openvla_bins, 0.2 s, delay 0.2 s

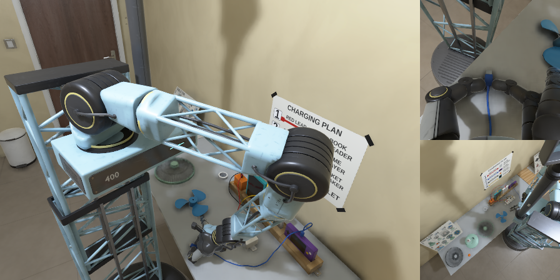R -65 448 1060, -53 47 71, 43 -57 70, 11, tips 0 -21 156, 30 118 163, 0 13 159, -30 119 162. Base. Camera 940, 2 -86 -52

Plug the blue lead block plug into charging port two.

128 122 124 128 128 128 0 128 128 130 128 124 130 128 130 131 128 124 130 128 128 128
